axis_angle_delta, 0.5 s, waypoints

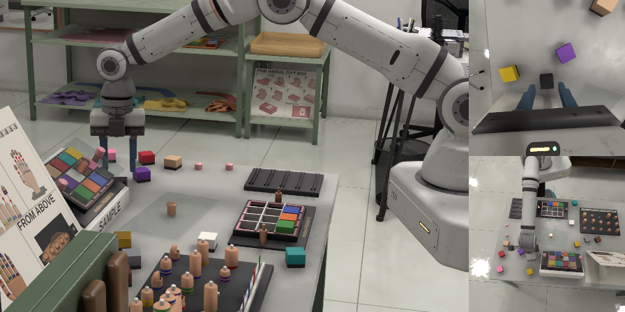R 714 -244 45, 0 1 -100, -100 9 1, 46. Camera 744 1344 606, -16 -93 -32, -99 16 3

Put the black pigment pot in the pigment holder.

position: 0.1 0.0 -1.6; rotation: -0.17 -0.30 -0.94 0.6
